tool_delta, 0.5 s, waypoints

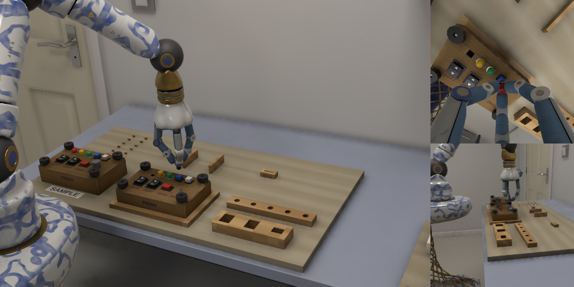R -132 644 1252, 0 100 0, 95 0 -30, 9, tips 0 -13 146, 11 6 146, -10 5 146. Base. Camera 766, -3 44 90, 100 7 0

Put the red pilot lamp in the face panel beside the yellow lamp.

R510426516501500493491t500510495i488492493m513492493 B500500500
